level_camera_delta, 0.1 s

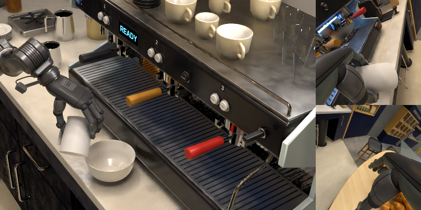R -1025 652 858, 0 100 0, 65 0 -76, 114, tips 18 -13 147, 25 124 148, 5 125 149, -15 125 145, -33 123 122. L -191 880 1195, 9 100 -3, -96 9 25, 66, tips 18 -14 148, 25 -100 149, 5 -95 149, -15 -92 145, -33 -106 130. Camera 1041, 2 55 84, 100 -4 0

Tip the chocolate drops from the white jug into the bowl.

R500500500500500500500 L525502477485482501485t500480498i500511499m500506499r500500500l500500500
